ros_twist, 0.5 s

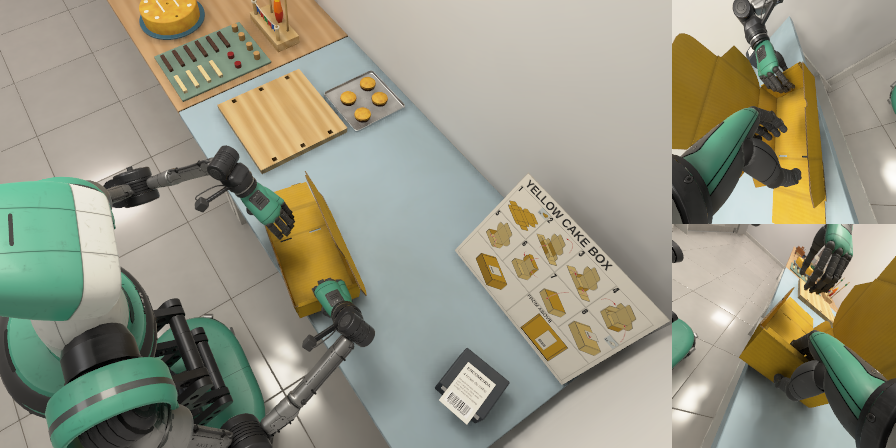R 492 -102 801, 1 19 -98, 4 98 19, 14, tips 16 37 123, 21 66 125, 3 66 124, -12 65 121, -28 64 109. L 455 120 893, 13 10 -99, -36 93 5, 63, tips 15 -8 124, 21 -85 125, 4 -86 126, -13 -87 121, -28 -88 109. Base. Camera 330 -482 1965, 22 43 -88, 88 -47 -1

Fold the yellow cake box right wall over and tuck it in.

right_twist: {linear: {x: -0.035, y: 0.028, z: 0.001}, angular: {x: 0.01, y: 0.00, z: 0.20}}
right_gripper: {position: 0.000}
right_thumb: {thumb_x: -0.001, thumb_y: -0.003, thumb_z: 0.003}
right_index: {index_x: 0.001, index_y: -0.002, index_z: 0.001}
right_middle: {middle_x: 0.000, middle_y: 0.000, middle_z: 0.000}
right_ring: {ring_x: 0.000, ring_y: -0.003, ring_z: 0.000}
right_little: {little_x: 0.002, little_y: -0.002, little_z: 0.000}
left_twist: {linear: {x: -0.007, y: -0.053, z: 0.068}, angular: {x: 0.13, y: -0.35, z: 0.25}}
left_gripper: {position: 0.063}
left_thumb: {thumb_x: 0.000, thumb_y: 0.000, thumb_z: 0.000}
left_index: {index_x: 0.000, index_y: 0.000, index_z: 0.000}
left_middle: {middle_x: 0.000, middle_y: 0.000, middle_z: 0.000}
left_ring: {ring_x: 0.000, ring_y: 0.000, ring_z: 0.000}
left_little: {little_x: 0.000, little_y: 0.000, little_z: 0.000}
cmd_vel: {linear: {x: 0.000, y: 0.000}, angular: {z: 0.000}}
